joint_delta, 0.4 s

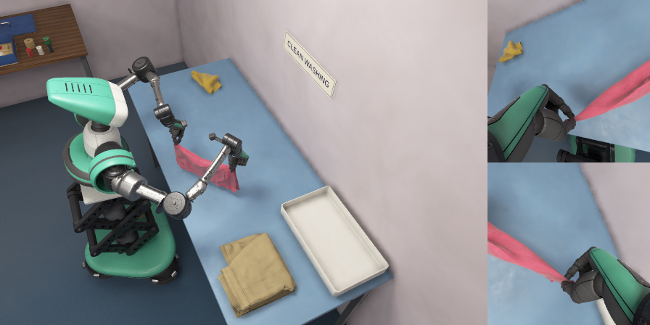R joints 93 57 -63 88 87 -94 -6, 540 -296 1004, -28 -20 -94, 76 55 -35, 0, tips 16 41 123, 16 55 124, 7 45 63, -10 43 56, -22 42 51. L joints 118 18 -88 114 96 -101 131, 360 -41 1003, -27 -21 -94, -77 -54 34, 0, tips 15 -41 123, 17 -54 125, 7 -45 63, -10 -43 56, -22 -42 51. Torso joints 206. Base. Camera 124 -1248 2320, 28 57 -77, 91 -42 2

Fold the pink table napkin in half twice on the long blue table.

R494504501507498511501501t504528485i506471484m500500501r500500500l501499500 L497502497502496503500500t504471485i506532481m500501500r500500500l501501501 B500500500
